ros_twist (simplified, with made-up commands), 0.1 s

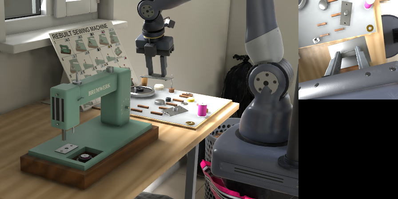R 435 -50 186, 0 -28 -96, -100 -8 2, 35. Base. Camera -222 1313 558, 43 -85 -29, -89 -46 4

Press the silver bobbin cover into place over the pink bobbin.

twist: {linear: {x: -0.139, y: 0.181, z: 0.024}, angular: {x: 0.08, y: 0.02, z: 0.80}}
gripper: {position: 0.000}
cmd_vel: {linear: {x: 0.000, y: 0.000}, angular: {z: 0.00}}
